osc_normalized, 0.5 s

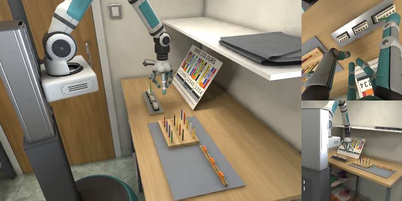R 534 16 149, 0 1 -100, 99 -12 0, 22, tips 0 -19 146, 109 -35 133, 11 15 146, -11 15 147, -112 -36 130. Base. Camera 23 -912 630, 37 80 -48, 90 -44 -4

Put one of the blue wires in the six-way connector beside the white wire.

[0.021, -0.751, -0.064, -0.001, -0.011, -0.179, 0.72, 0.000, 0.000, 0.000, 0.007, -0.002, -0.002, 0.000, 0.000, 0.000, 0.000, 0.000, 0.000, -0.009, -0.004, -0.010, 0.000, 0.000, 0.000]
